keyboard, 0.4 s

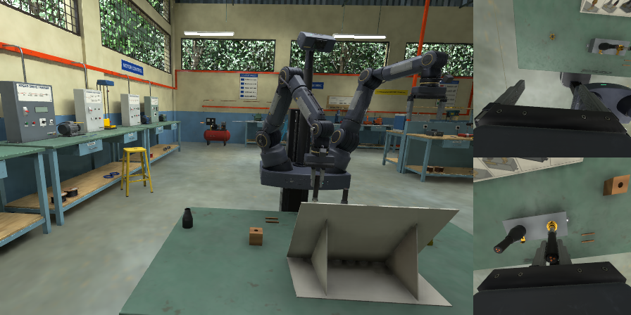R 335 297 994, 0 100 0, -99 0 11, 19. L 781 15 1071, 0 100 0, -100 0 6, 110. Base. Camera 515, 1 19 98, 100 -3 0

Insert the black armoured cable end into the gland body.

R> f36 x19
